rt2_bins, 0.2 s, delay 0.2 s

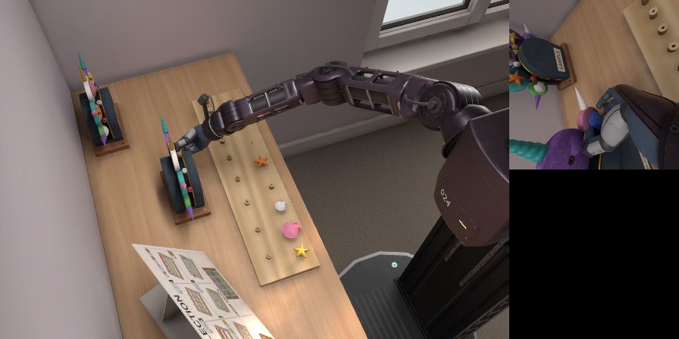R 582 -513 107, 97 18 -16, -3 -57 -82, 24, tips 12 15 90, 13 67 91, 5 37 60, -8 34 53, -18 33 47. Base. Camera 639 297 1215, -18 -51 -84, -94 34 0

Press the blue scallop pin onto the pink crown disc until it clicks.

0 120 128 128 128 128 128 162 129 128 128 128 127 128 128 128 128 128 128 128 129 128 130 128 128 128
